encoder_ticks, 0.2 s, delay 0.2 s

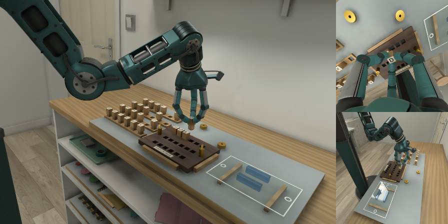R joints 69 26 95 29 -96 124, 284 -430 116, -8 -12 -99, -99 11 7, 16, tips 0 -17 152, 12 7 151, -15 9 152. Torso joints 752. Base. Camera -396 -437 402, 92 11 -37, 14 -99 6
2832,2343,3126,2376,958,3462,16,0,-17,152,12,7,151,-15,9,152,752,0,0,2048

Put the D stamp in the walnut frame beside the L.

2845,2327,3071,2379,1012,3419,1,0,-10,148,7,3,148,-6,0,146,752,0,0,2048
